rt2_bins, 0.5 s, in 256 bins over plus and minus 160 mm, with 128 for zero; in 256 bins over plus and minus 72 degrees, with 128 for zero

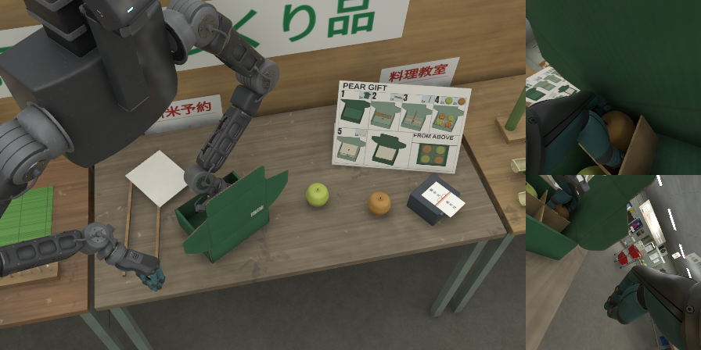R 187 -169 950, 35 -17 -92, 78 60 19, 0, tips 13 41 124, 23 47 124, 6 50 125, -10 41 60. L 195 196 861, 9 7 -99, -77 -63 -11, 65, tips 15 -8 124, 23 -88 125, 7 -87 125, -10 -43 56. Base. Camera 852 -418 2349, -39 42 -82, 77 64 -4

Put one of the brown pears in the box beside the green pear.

0 128 128 128 128 128 128 255 128 128 128 128 128 128 128 128 128 128 128 128 128 128 119 128 128 128 65 127 141 128 129 120 128 128 120 128 128 128 128 128 128 128
